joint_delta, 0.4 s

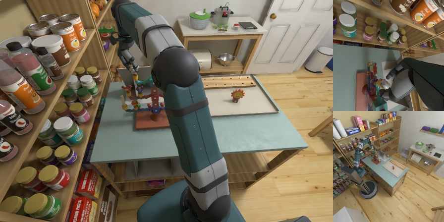R joints -5 30 62 76 -22, 630 47 372, -36 -25 -90, 83 36 -43, 20, tips 15 22 124, 15 71 125, 7 43 74. Torso joints 687. Base. Head -23 49. Camera 13 143 776, 61 -26 -75, -39 -92 0

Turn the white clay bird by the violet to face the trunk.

R502625297693535499t500500500i500501500m500500499 B500500500
